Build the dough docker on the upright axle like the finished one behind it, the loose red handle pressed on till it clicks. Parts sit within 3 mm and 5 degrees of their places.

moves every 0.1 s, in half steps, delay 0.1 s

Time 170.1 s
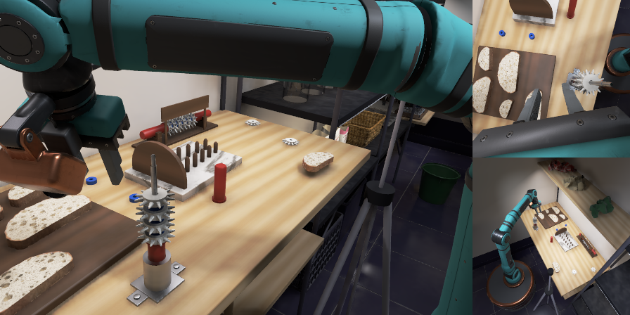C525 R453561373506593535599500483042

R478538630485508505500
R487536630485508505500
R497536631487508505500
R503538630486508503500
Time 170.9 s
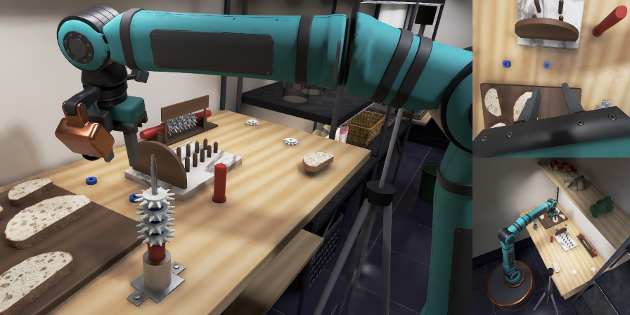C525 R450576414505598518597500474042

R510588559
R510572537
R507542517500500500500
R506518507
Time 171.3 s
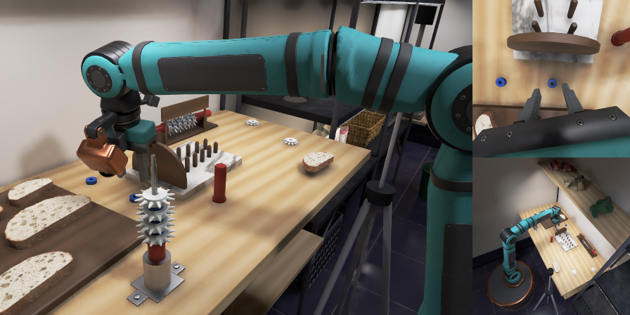C525 R452591425504599517596500473042

hold
R502498499
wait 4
R501498498
hold
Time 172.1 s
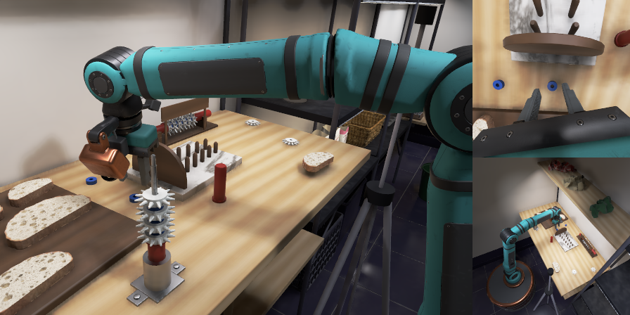C525 R452592425505599517596500473042

hold
hold
R502514499
R502532499
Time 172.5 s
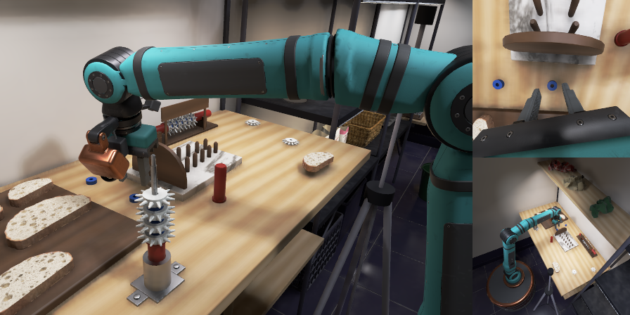C525 R452592425505599517596500473042

R502546499
R502548499
R502538499
R502526499
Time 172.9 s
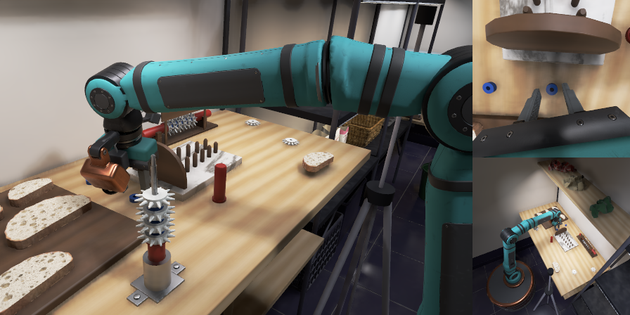C525 R452601425505599517596500473042

hold
hold
hold
R502498499500500500460
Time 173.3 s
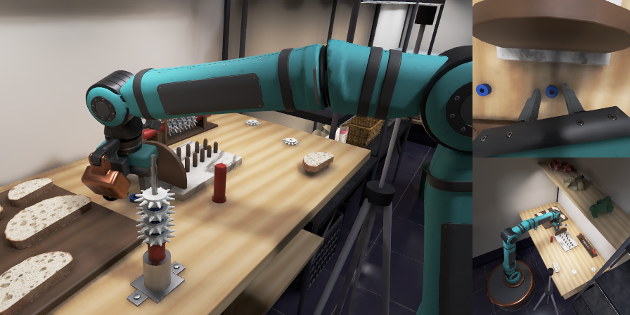C525 R452602425505599517596500473042

R502498499500500500460
R502498499500500500471
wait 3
R503470497
R506438490
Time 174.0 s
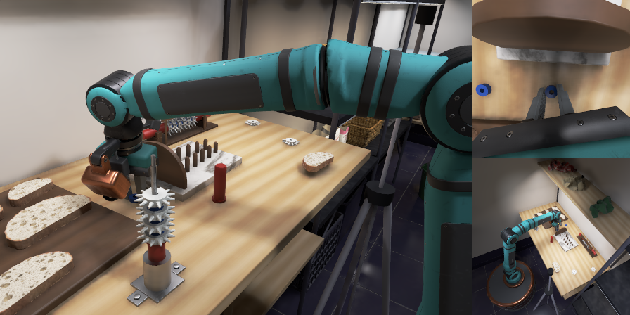C525 R452602425505599517596500473023

R511404474500498500500
R519386455500496500500
R526382439500492500500
R530382428500492500500
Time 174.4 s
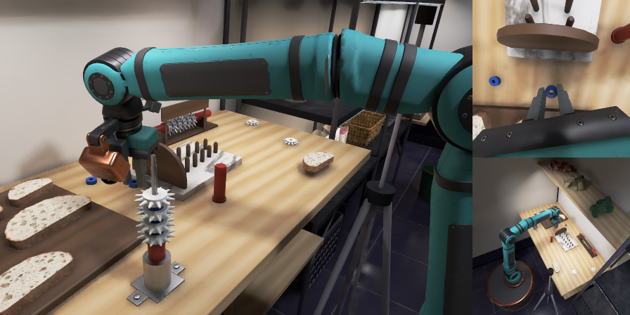C525 R454587420504599517597500474023

R533386419500492500500
R536390417500492500500
R536394414500492500500
R538398410500492500500
